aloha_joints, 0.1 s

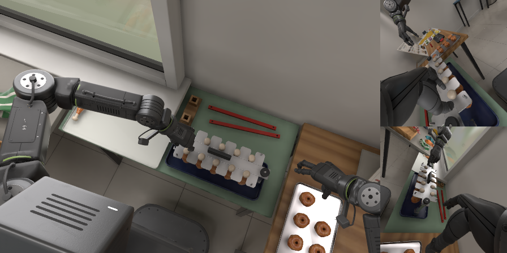R joints 105 93 -114 108 117 -57 -55, 410 -379 1032, 0 1 -100, 50 86 0, 81, tips 13 -11 103, 20 88 105, 5 90 105, -9 34 55, -18 33 50. L joints 74 38 -97 114 81 -44 -17, 392 5 951, 0 1 -100, 0 100 1, 18, tips 12 -18 104, 13 -60 105, 5 -37 56, -8 -36 49, -19 -35 44. Torso joints 801. Base. Camera 159 -131 1839, 32 15 -93, 38 -92 -2
[1.295, 0.667, -1.690, 1.996, 1.420, -0.776, -0.289, 0.23, 0.012, -0.018, 0.104, 0.013, -0.060, 0.105, 0.005, -0.037, 0.056, -0.008, -0.036, 0.049, -0.019, -0.035, 0.044, 1.832, 1.619, -1.984, 1.888, 2.035, -0.997, -0.959, 1.00, 0.013, -0.011, 0.103, 0.020, 0.088, 0.105, 0.005, 0.090, 0.105, -0.009, 0.034, 0.055, -0.018, 0.033, 0.050, 0.801, 0.000, 0.000, 0.000]

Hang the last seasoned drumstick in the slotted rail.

[1.349, 0.835, -1.709, 2.071, 1.520, -0.836, -0.416, 0.23, 0.012, -0.017, 0.104, 0.013, -0.060, 0.105, 0.005, -0.036, 0.061, -0.008, -0.035, 0.051, -0.019, -0.034, 0.047, 1.832, 1.620, -1.984, 1.890, 2.033, -0.997, -0.956, 1.00, 0.012, -0.011, 0.103, 0.021, 0.090, 0.104, 0.005, 0.090, 0.106, -0.009, 0.034, 0.055, -0.018, 0.033, 0.049, 0.801, 0.000, 0.000, 0.000]
